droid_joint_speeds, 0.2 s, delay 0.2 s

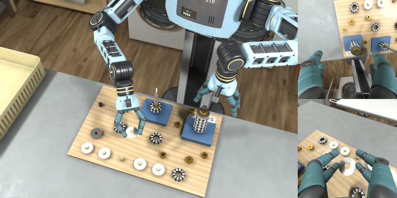R joints 56 30 -59 91 50 -54 104, 630 -39 136, 58 46 -67, 62 -78 0, 38, tips 19 -27 131, 19 27 131, -19 28 131, -19 -28 132. L joints 111 49 -95 101 -75 98 -38, 468 202 264, 0 0 -100, 0 -100 0, 112, tips 19 66 131, 19 -66 131, -19 -66 131, -19 66 131. Torso joints 730. Camera 1116 266 1111, -53 -26 -81, -44 90 0

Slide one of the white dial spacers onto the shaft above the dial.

[0.07, 0.14, 0.05, 0.88, -0.20, -0.70, 0.80, 0.66, 0.000, 0.000, 0.000, 0.000, 0.000, 0.000, 0.000, 0.000, 0.000, 0.000, 0.007, -0.003, 0.00, 0.00, 0.00, 0.00, 0.00, 0.00, 0.00, 0.00, 0.000, 0.000, 0.000, 0.000, 0.000, 0.000, 0.000, 0.000, 0.000, 0.000, 0.000, 0.000, 0.001]
